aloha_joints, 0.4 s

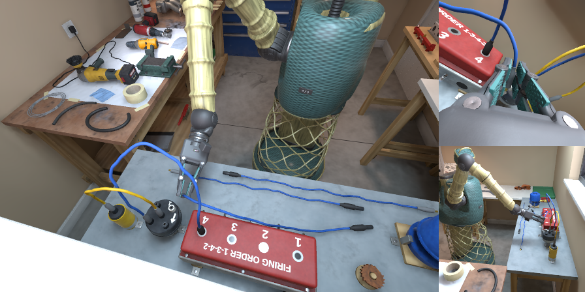R joints 145 16 14 113 -10 33 142, 896 -153 1013, 91 26 -33, 37 -86 36, 13. Torso joints 503. Base. Camera 1038 97 1536, -49 -37 -79, -52 85 -8
[2.525, 0.279, 0.236, 1.964, -0.172, 0.581, 2.475, 0.12, 0.503, 0.000, 0.000, 0.000]

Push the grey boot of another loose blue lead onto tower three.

[2.477, 0.170, 0.263, 1.957, 0.122, 0.836, 2.519, 0.00, 0.503, 0.000, 0.000, 0.000]
